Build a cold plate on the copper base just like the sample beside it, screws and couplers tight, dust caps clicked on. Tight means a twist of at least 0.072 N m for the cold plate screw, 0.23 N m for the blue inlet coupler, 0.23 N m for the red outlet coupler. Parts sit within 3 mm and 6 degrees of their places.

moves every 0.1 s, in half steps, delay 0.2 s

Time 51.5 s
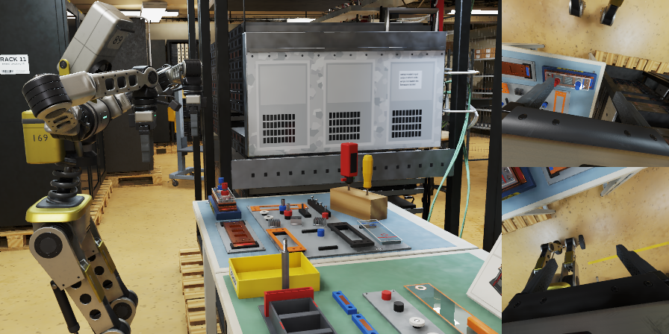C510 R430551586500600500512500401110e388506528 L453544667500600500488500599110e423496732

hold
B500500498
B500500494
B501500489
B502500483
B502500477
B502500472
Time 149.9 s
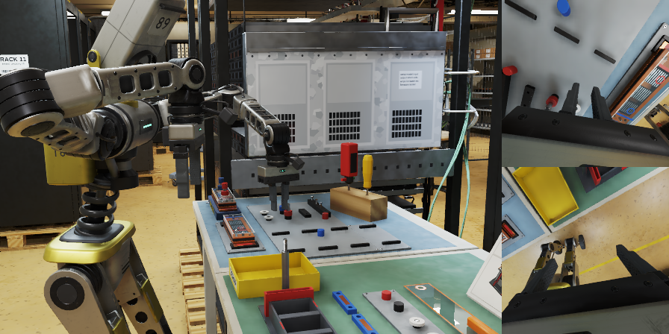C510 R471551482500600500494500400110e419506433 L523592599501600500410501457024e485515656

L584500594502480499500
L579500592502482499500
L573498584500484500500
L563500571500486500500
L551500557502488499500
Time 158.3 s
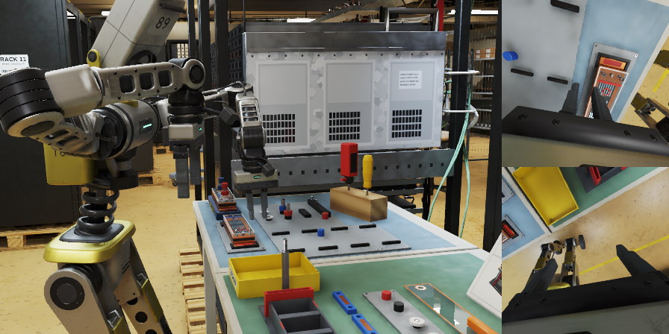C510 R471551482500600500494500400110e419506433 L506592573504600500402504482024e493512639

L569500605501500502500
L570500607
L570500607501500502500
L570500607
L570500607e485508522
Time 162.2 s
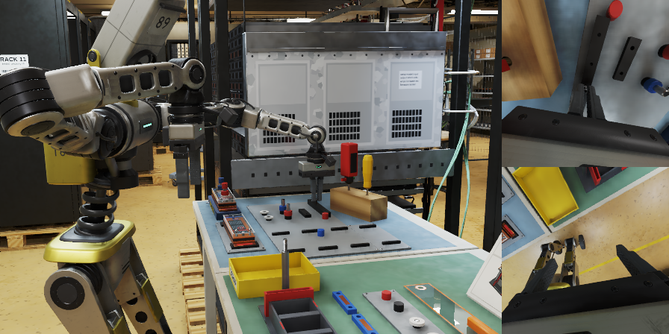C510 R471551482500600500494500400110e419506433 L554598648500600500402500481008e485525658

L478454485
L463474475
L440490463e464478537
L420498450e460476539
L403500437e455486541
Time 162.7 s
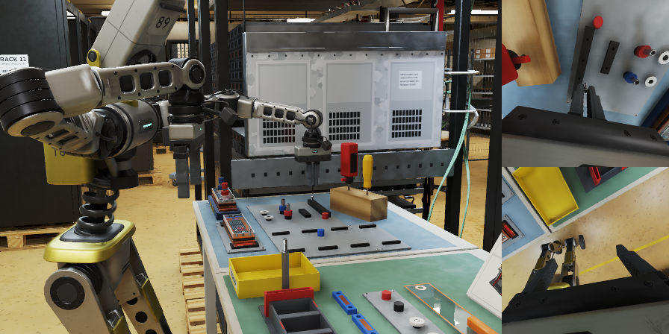C510 R471551482500600500494500400110e419506433 L550586645501600500402501481008e480519663

L394500430e460492535
L393500429
L390500428
L390500428
L390500428
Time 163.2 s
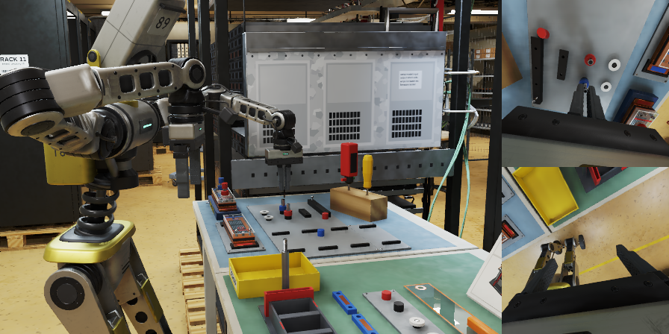C510 R471551482500600500494500400110e419506433 L523585628501600500402501481008e469515673

L393502429
L399502432e514488487
L415500443e519484483
L430502454
L453510468
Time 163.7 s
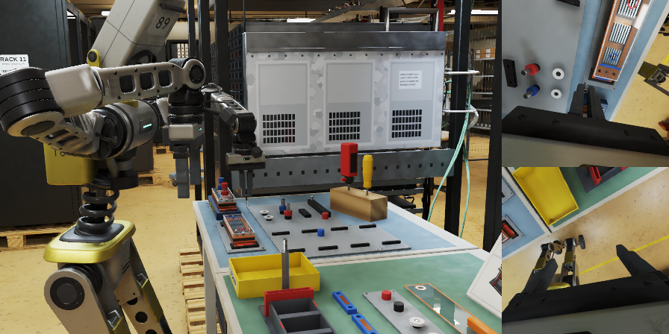C510 R471551482500600500494500400110e419506433 L491585607501600500402501481008e469512673

L472514481
L487510490
L497504497
hold
hold
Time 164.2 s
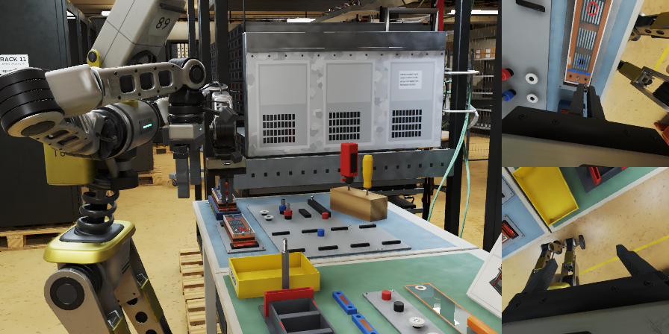C510 R471551482500600500494500400110e419506433 L482587601500600500402500481008e472513670

L501506502499500498500
L501512502498500496500
L498516501
L500514500
L500512500
L500512500
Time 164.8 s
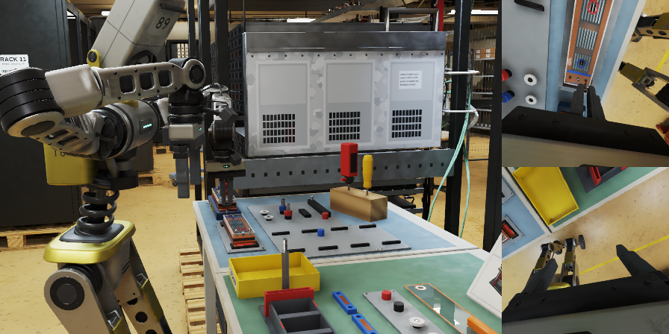C510 R471551482500600500494500400110e419506433 L482590601502600499402502481008e472514671

L500514500
L500514500
L500516500
L500516500
L500514500
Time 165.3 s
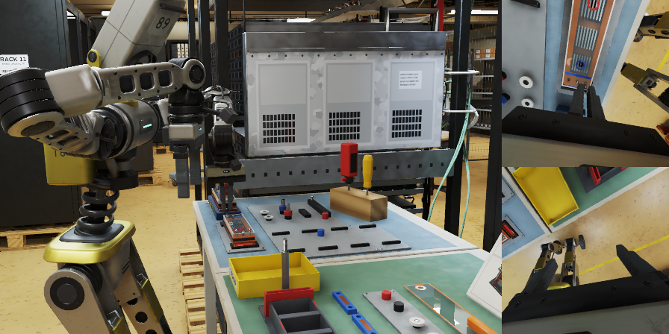C510 R471551482500600500494500400110e419506433 L482593601502600499402501481008e473516670

L500514500
L500510500
L500504500
hold
hold
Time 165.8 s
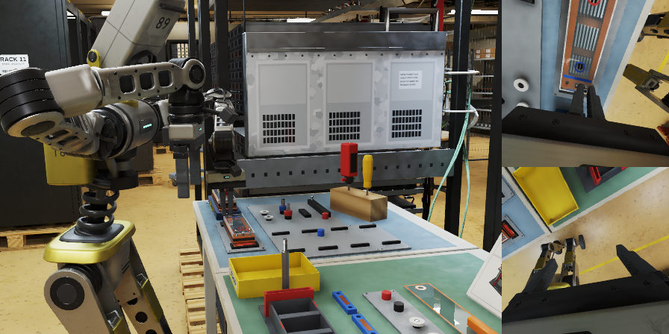C510 R471551482500600500494500400110e419506433 L482597601502600499402502481008e474518670

L500500500500500500514
L500500500500500500510
hold
hold
L501494502
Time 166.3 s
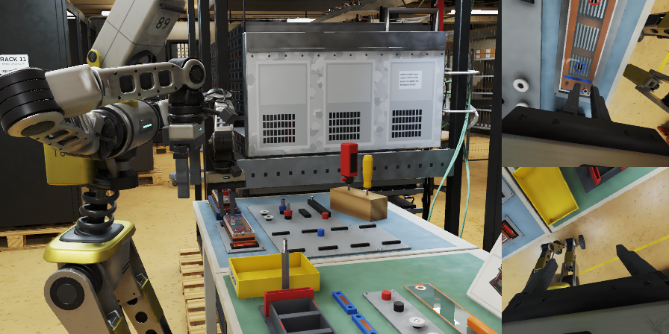C510 R471551482500600500494500400110e419506433 L482597601502600499402501481018e474518670

L501480502
L507474506
L516476513
L531484526500500500506e477488517
L548492540
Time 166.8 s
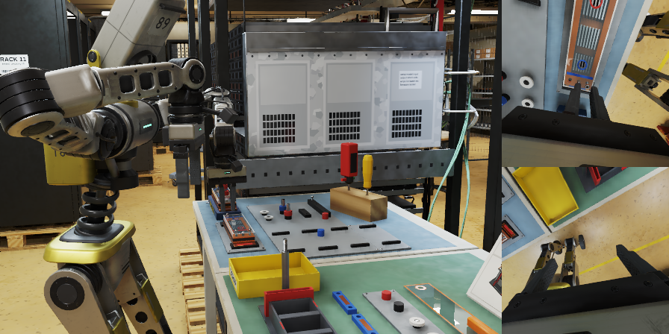C510 R471551482500600500494500400110e419506433 L483593602502600499402501481018e472517671

L567498554
L581502567
L592502576
L597500578503500501500
L598500580e508498494
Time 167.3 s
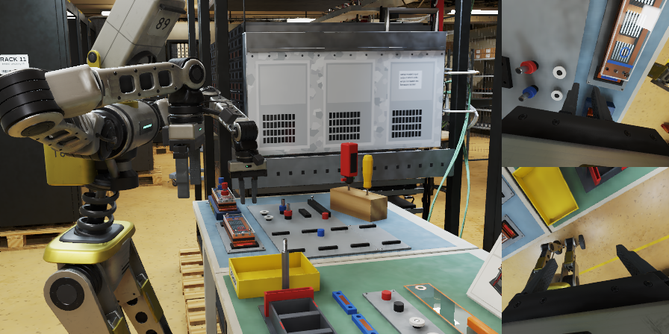C510 R471551482500600500494500400110e419506433 L500592617502600499402501481024e465517677

L598500580e515494489
L598500580
L598500580500500500500
L597500578
L593500573502502499500
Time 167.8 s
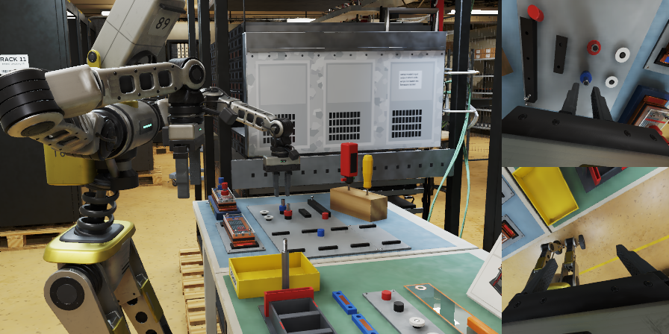C510 R471551482500600500494500400110e419506433 L527592639500600499402500481024e467517675

L580500564
L566500552502500499500
L549504538
L531508521
L516506511
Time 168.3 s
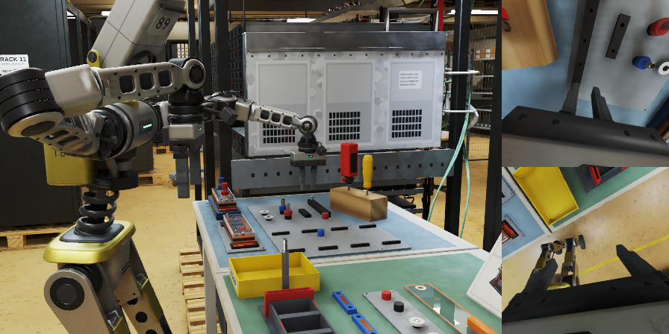C510 R471551482500600500494500400110e419506433 L549592657500600499402499481024e478521666

L506502504
hold
hold
L500508500
L499516503
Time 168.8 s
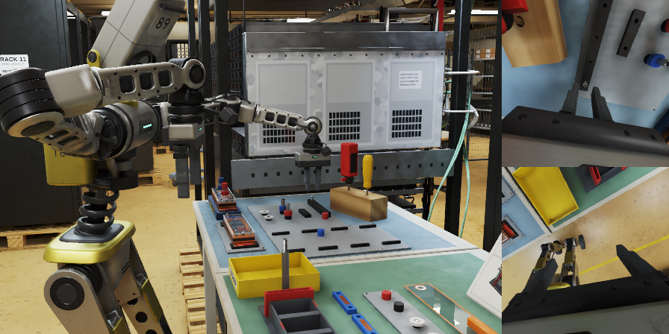C510 R471551482500600500494500400110e419506433 L552593659500600500402500482024e482523662

L501522502
L501522502
L500520500
L500516500
L500510500
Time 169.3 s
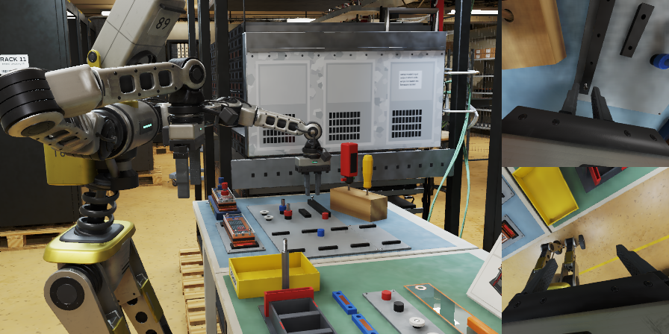C510 R471551482500600500494500400110e419506433 L552598659500600500402500481024e482525661

hold
L500502500
L500502500500500500476
hold
hold
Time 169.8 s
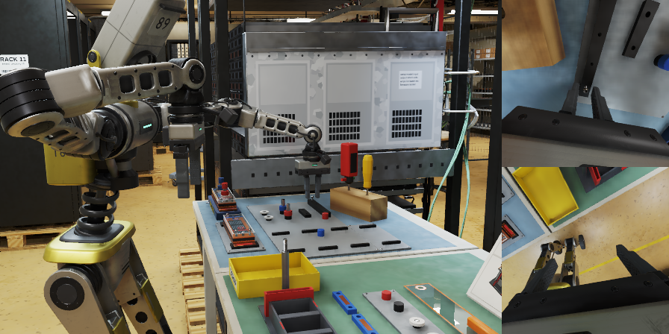C510 R471551482500600500494500400110e419506433 L552600659500600500402500481024e482526661

hold
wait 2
L500480500
L499458498
L492440491
L479434481
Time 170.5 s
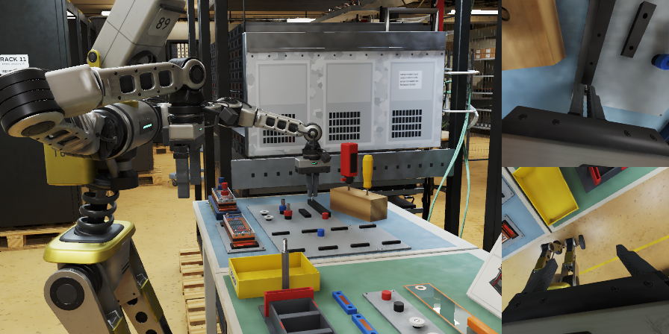C510 R471551482500600500494500400110e419506433 L552597659500600500402500481008e482525661

L461446465e467456529
L443466448501500502500e460466535
L424484430e457478536
L411496419e455490537
L403500411e463494529
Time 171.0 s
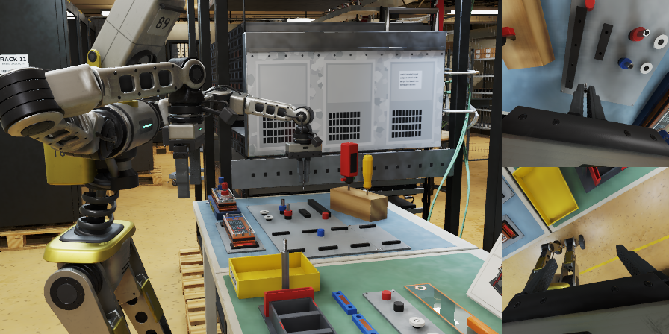C510 R471551482500600500494500400110e419506433 L542583649500600501402500482008e475516668

L402500409e472496521
L401502408e481492512
L401502408
L402500409
L406502414
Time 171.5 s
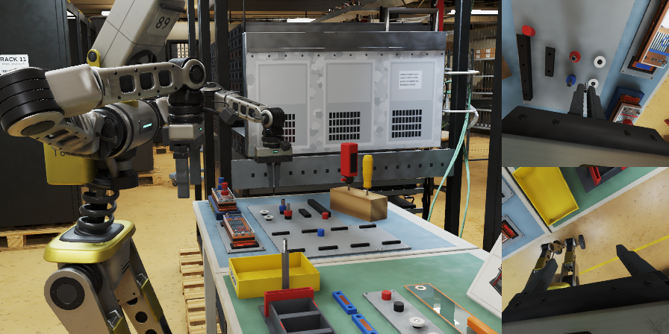C510 R471551482500600500494500400110e419506433 L512583623500600501402500482008e466513675

L418508426
L434514439
L455520456
L474524474
L488516488e509496492
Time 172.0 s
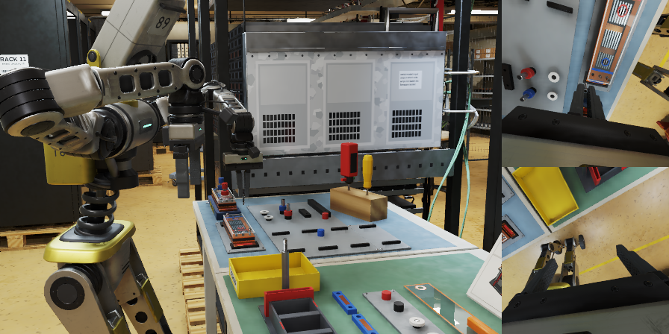C510 R471551482500600500494500400110e419506433 L493585605500600501402500482008e470512672

Le503494497
L500500500
hold
hold
L502506499498500496500
L503512501498500494500
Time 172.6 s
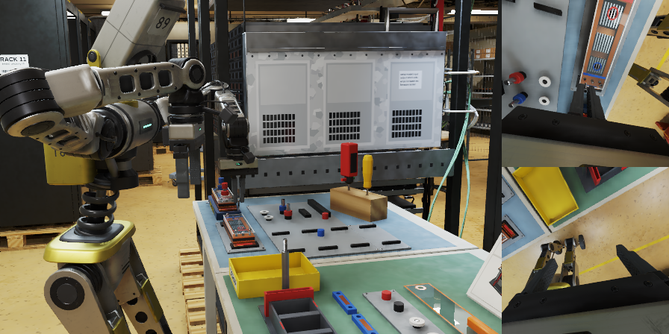C510 R471551482500600500494500400110e419506433 L491588603500600500402500482008e473511669

L501514502498500496500
L501512502
L500512500
L500512500
L500514500
